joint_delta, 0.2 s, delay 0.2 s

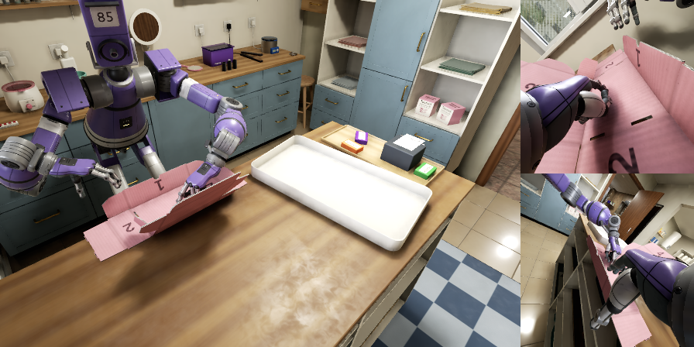R joints 58 40 11 116 90 -95 -31, 468 -222 80, 15 28 -95, 41 85 32, 96, tips 14 -13 123, 21 103 125, 4 106 125, -12 107 122. L joints 103 31 -67 77 101 -58 -43, 607 22 -4, 5 -20 -98, -23 95 -21, 0, tips 33 -78 94, 29 -110 121, 6 -40 64, -10 -38 59. Torso joints 304. Base. Camera 1333 -301 685, -62 51 -60, 62 78 3

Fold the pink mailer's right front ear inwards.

R403556515474511508406499t500501500i500502500m500500500r500500500 L503494487496488490503500t500500500i502512503m500500500 T499 B500500500
